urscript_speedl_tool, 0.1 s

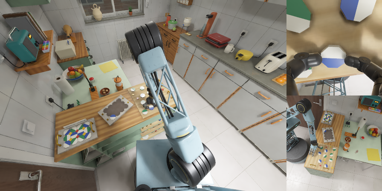R 83 886 542, 0 100 0, 98 0 21, 43, tips 0 -36 159, 30 118 163, 0 30 160, -30 118 162. Base. Camera 908, 0 79 62, 100 0 0

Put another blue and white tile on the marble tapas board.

speedl(in_tool([0.000, 0.000, 0.000, 0.00, 0.00, 0.00]), a=5)
rq_move(208)
set_thumb([0.000, 0.000, 0.000])
set_index([0.000, 0.000, 0.000])
set_middle([0.000, 0.000, 0.000])
set_ring([0.000, 0.000, 0.000])
set_base([0.000, 0.000, 0.00])
